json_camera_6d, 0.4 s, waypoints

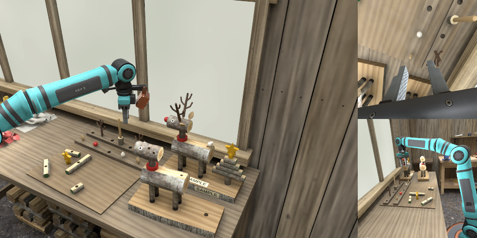R -234 -2 1340, -3 88 48, -7 -48 87, 34. Base. Camera 930, 1 -86 -50
{"arm": {"position": [-0.234, -0.002, 1.340], "rotation": [-0.997, 0.007, -0.075, -0.069, -0.482, 0.873], "gripper": 0.034}, "base": [0.000, 0.000, 0.000]}

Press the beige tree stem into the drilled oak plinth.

{"arm": {"position": [-0.295, -0.029, 1.469], "rotation": [-0.970, 0.110, -0.217, -0.243, -0.493, 0.835], "gripper": 0.034}, "base": [0.000, 0.000, 0.000]}
